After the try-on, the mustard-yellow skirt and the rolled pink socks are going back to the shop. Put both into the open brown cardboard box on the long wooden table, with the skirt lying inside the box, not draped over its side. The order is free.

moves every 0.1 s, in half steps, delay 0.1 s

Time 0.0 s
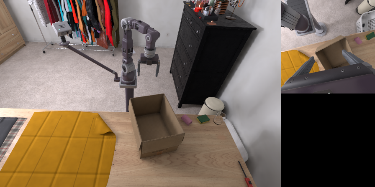C543 R515650454500600500600500499110e479584505

hold
R490504494498502500500
R474512483497504503500
R450524470495506503500
R429534456493510506500
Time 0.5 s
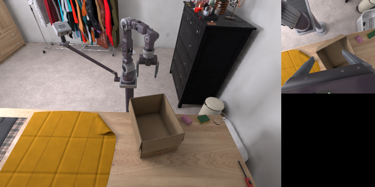C543 R512652452499600499600501497110e478584505

R415542447490512508500
R405546441488514509500
R403548440488514509500
R398548437486514509500
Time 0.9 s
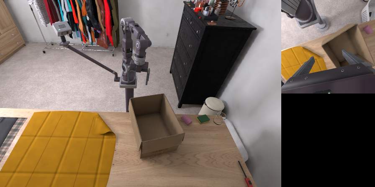C543 R493661440494600492599505488110e478584504

R400546438486512509500
R400546438486512509500
R402546438485514507500
R400548438485514507500
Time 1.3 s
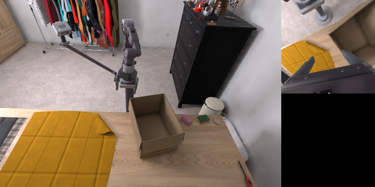C543 R474670428488598485597508479110e480584497

R400546438485514507500
R398546437484514510500
R400546436483514508500
R400546438483512508500
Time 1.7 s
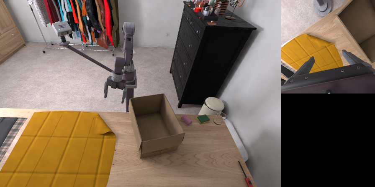C543 R455679417483596477595510469110e482586485

R400546436485512507500
R398546437485514507500
R400546436483514506500
R400546438483512506500
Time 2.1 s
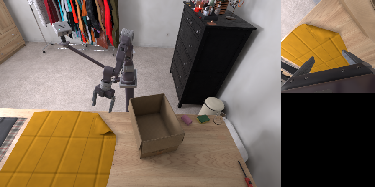C543 R436688405477593470591510460110e479592469

R400548436483512506500
R400546438483512506500
R403548440483512506500
R402550438483512506500
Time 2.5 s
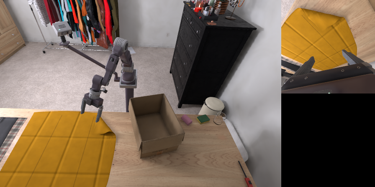C543 R417698393472588463588508452110e469601455

R406552439484512503500
R407556441484512503500
R409560442484510503500
R414564443484508503500
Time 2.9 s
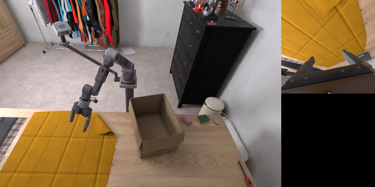C543 R399708382467584457583505445110e456614444

R419568448486508503500
R421572450488508503500
R426578453488506503500
R433582456490506502500
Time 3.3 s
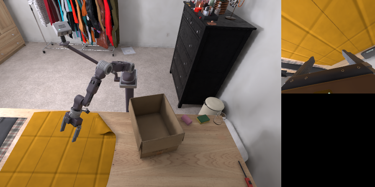C543 R383722373464580453581502441110e445631437

R440588460490504502500
R445592463492504502500
R452594470
R462592476
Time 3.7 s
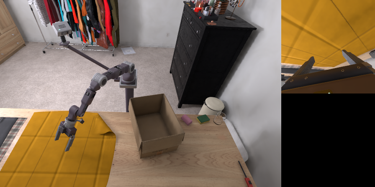C543 R372739366462578451579500439110e436652434

R473582481
R481564488
R490538492
R497518495
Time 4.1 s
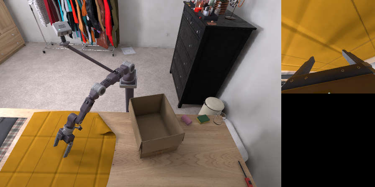C543 R368752363461578451579500439110e433669434

hold
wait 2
R500500500
R500504500
R500510500
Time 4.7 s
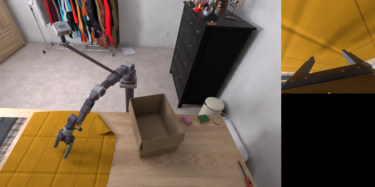C543 R368753363461578450579500439110e433670434

R500514500
R500514500
R500512500
R500512500
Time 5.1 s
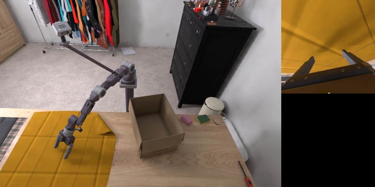C543 R368755363461578450579500439110e433673434

R500512500
R500514500
R500514500
R500514500
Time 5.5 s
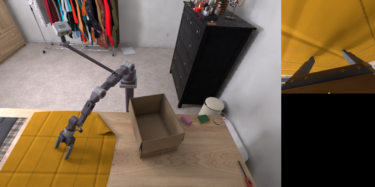C543 R368758363461578450579500439110e433675434

R500514500
R500500500
hold
hold
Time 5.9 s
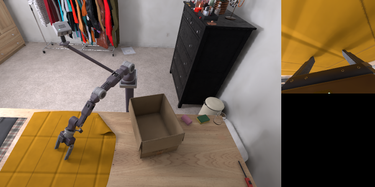C543 R368758363461578450579500439110e433676434

R500502502
hold
hold
R500510500
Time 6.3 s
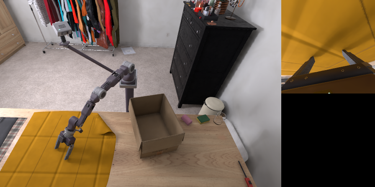C543 R368758363461578450579500439110e433676434

R500518500500500500490
R500518502500500500490
R503518503502500500490
hold
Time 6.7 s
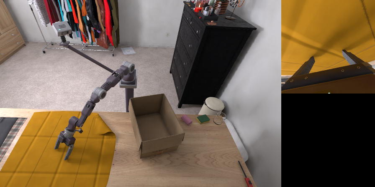C543 R367758363461577449579500439100e433677434

R503520503502500498490
R503520505502500498490
R503520505502500498490
hold
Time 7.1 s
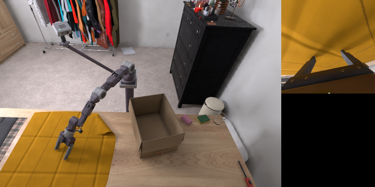C543 R367758362461577449579500439100e433677434

hold
R505520505503500497490
R505520505503500497490
R505520505503500497490
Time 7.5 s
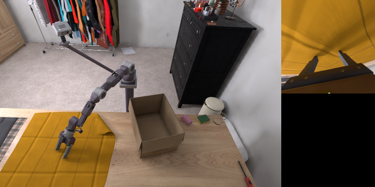C543 R367758362461577449579500439081e433677435

R505520505503500497490
R505520505503500497490
R503520505503500497490
R503520505503502497490
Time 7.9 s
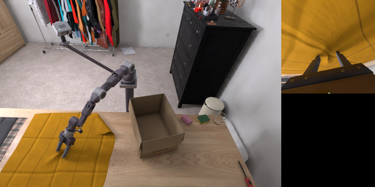C543 R367758362461577449579500439063e433677435

R503520505502502498490
R505520505502500498490
R505520505503500497490
R505520505503500497490
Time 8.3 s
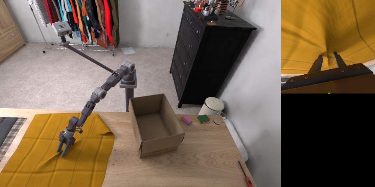C543 R367758362461577449579500439044e433677435

R505520505503500497490
R504520507503500497490
R504520507503500497490
R504520507503500497490
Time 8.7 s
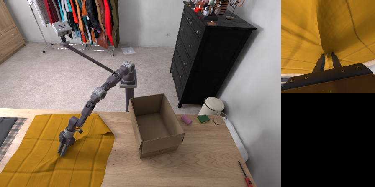C543 R367758362461577449579500439026e433677435

R504520507503500497490
R505520505503500497496
hold
hold
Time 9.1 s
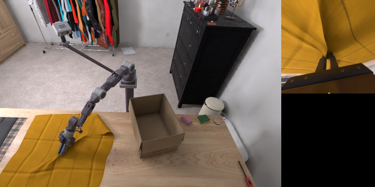C543 R367758362461577449579500439015e433677435

R505518505502502498493
R505516505502502498493
R505510505
R505504505503500497500
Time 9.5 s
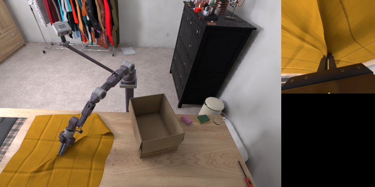C543 R367758362461577449579500438007e433677434

R503494505
R503478503502500498495
R500458500
R500432498500500500500
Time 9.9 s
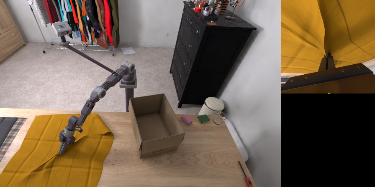C543 R368754363461578450579500439003e433672434

R500412500
R500398500
R500398500
R500414500
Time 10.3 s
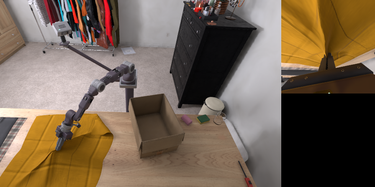C543 R368736363461577450579500439003e434655435

R500438500
R500466500
hold
hold
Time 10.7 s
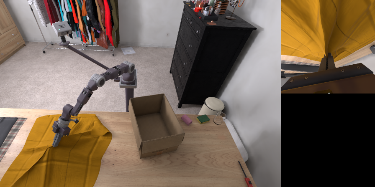C543 R368728363461578450579500439003e434649436

hold
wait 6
R500502502
R506518507503500497500
R509538514509500494500
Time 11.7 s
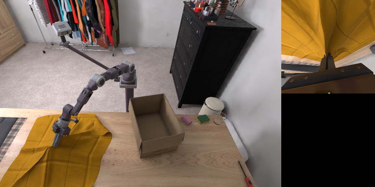C543 R368728363461578450579500439003e434649436

R517564521514500491500
R520580526516500488540
R525590529517500486540
R523588532517500486540
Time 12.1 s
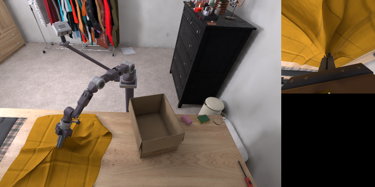C543 R371741367467584458579500439004e433658435

R520570526514500489540
R515550519510500492540
R508526510505500497540
R503510503502500500540
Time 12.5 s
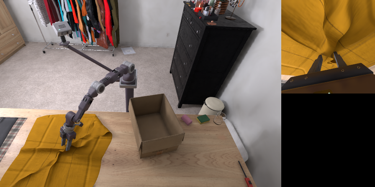C543 R375754372473590465579500439068e432665435

R502502500500500500531
hold
R500500500
hold
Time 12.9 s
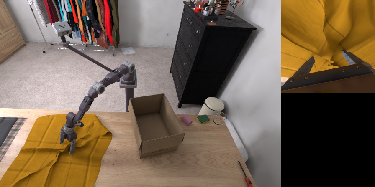C543 R375754372473590465579500439109e432665435

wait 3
R500502500
R500508500
R500512500
R500514500
R500512500
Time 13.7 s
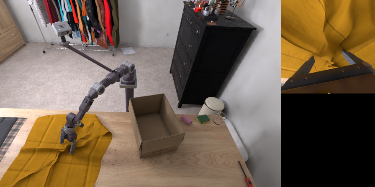C543 R375756372473590465579500439109e432666435

R500512500
R500512500
R500514500
R500514500
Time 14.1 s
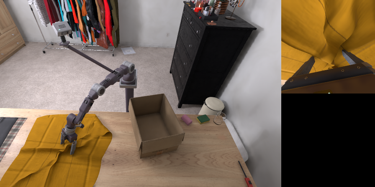C543 R375758372473590465579500439109e432669435

R500512500
R500500500
hold
hold
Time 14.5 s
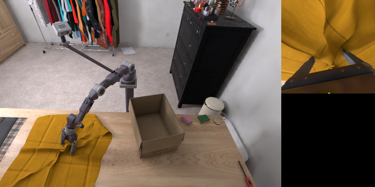C543 R375758372473590465579500439110e432669435

hold
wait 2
R500510500
R500518500500500500490
R500520502502500500490
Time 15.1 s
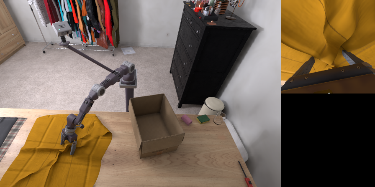C543 R375759372473590465579500439110e432670435

R500520502502500500490
hold
R503520505502500500490
R503520503502500500490
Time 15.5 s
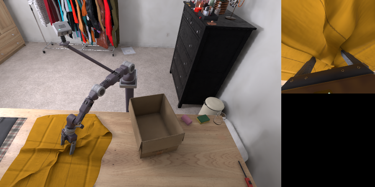C543 R375759372473590465579500439100e432671435

R503520503502500500490
R503520505502500500490
R503520505502500500490
R503520505502500500490
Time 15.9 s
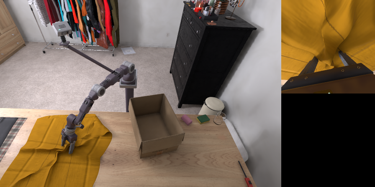C543 R375759371472589464579500439081e432670435

R503520505502500500490
R503520505504500499490
R503520505504500499490
R503520505504500499490
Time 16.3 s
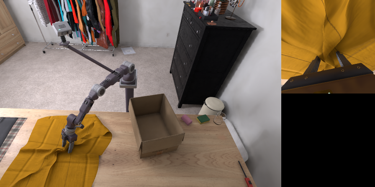C543 R375759371472589465579500439062e432670435

R503520505502500500490
R501520506502500500490
R501520506502500500490
R501520506504500499490
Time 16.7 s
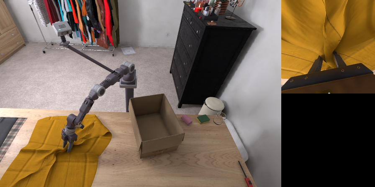C543 R375759371472589464579500439044e432670435

R503520505504500499490
R503520505503500497490
R503520505502500498490
R504520507502500500490
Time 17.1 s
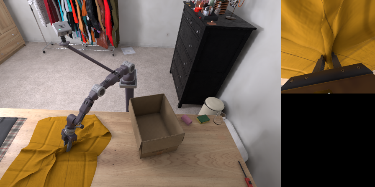C543 R375759371473589465579500439026e432671435

R504520507502500500490
R503520505504500499496
hold
hold
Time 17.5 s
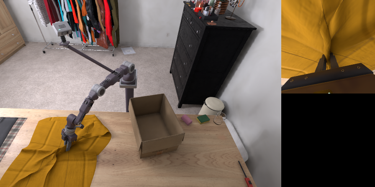C543 R374759371473589464579500439015e432670435

R503518505502500498492
R503516505502502498492
R503510505
R503504505502500500500
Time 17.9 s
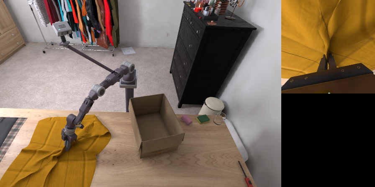C543 R374759372473590465579500438007e432670435

R503494503
R503480503
R502460500
R500434500
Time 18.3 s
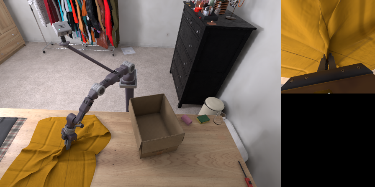C543 R375756372473590465579500439006e432668435

R500410500
R500396500
R500396500
R500416500
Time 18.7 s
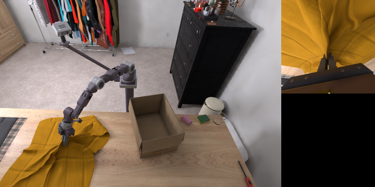C543 R375739372473590465579500439006e432655436

R500438500
R500466500
hold
hold
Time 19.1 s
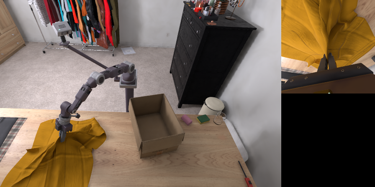C543 R375729372473590465579500439006e433646437

hold
hold
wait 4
R507480503498500502497
R511456506495498503500
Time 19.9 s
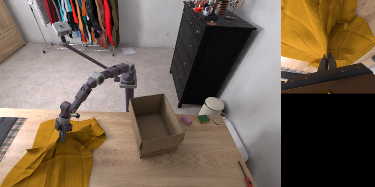C543 R375729372473590465579500439006e433646437

R521426510491498506500
R527408512489498507500
R534394513488496509500
R534388513488496509500
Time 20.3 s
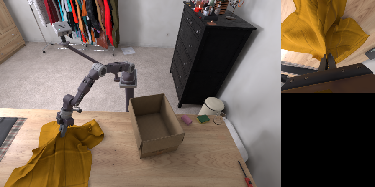C543 R379714374470586459580500440005e438632440

R538384512485494507500
R539380512485494507500
R541384509485494507500
R543382507485494507500
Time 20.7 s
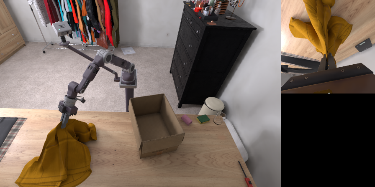C543 R387689377466579449582499443005e449610452

R544384506485492505500
R548384506485492505500
R550384503485492505500
R552386503483490506500
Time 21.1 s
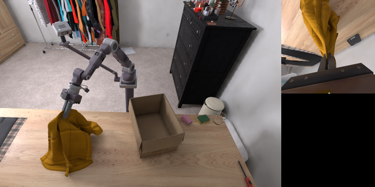C543 R396667378466572440585497447005e457598463

R553388500483488506500
R555388500483488506500
R557388498483490506500
R561388497483488506500
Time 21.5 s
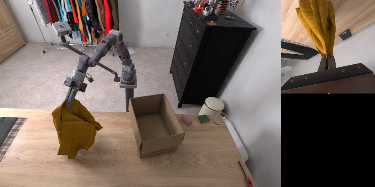C543 R406648378468565431588495453005e463592472

R562390494483488506500
R562392494482486504500
R564390492480486504500
R566392492480486504500
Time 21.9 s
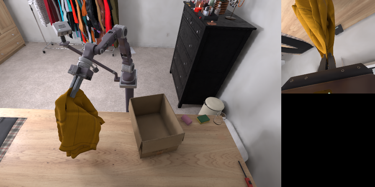C543 R417627377471556422592493461005e469588481

R570392491479486507500
R572392490479484507500
R573394488479484505500
R573396486479484505500
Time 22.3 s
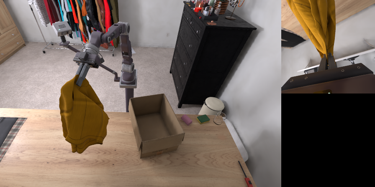C543 R432604375478543412596492472005e473585489

R575394485479486505500
R575394487479486507500
R575396489479486507500
R578398493479484507500
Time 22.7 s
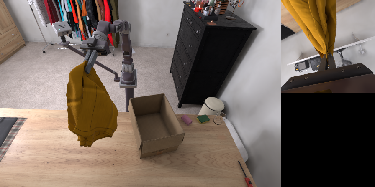C543 R445586373484532407598493481005e475585491

R581402496479484507500
R587404503481484506500
R590410509483484508500
R594416516487482507500
